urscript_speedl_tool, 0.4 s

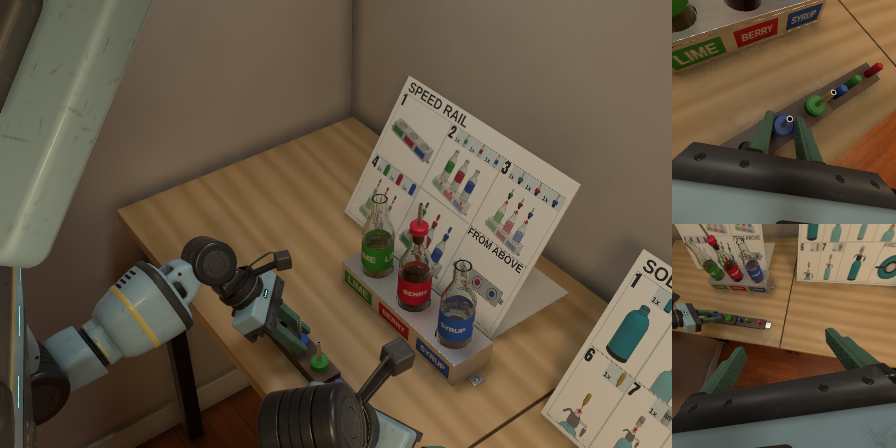R 53 722 521, 36 76 54, 83 0 -55, 110. L -62 993 895, 65 76 -7, -12 1 -99, 28. Base. Camera 1794, 0 64 77, 100 0 0

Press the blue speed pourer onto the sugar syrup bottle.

speedl(in_tool([0.000, 0.000, 0.000, 0.00, 0.00, 0.00]), a=5) # right
rq_move(0) # right
speedl(in_tool([0.035, 0.000, -0.036, 0.00, 0.00, 0.00]), a=5) # left
rq_move(254) # left
set_base([0.000, 0.000, 0.000])
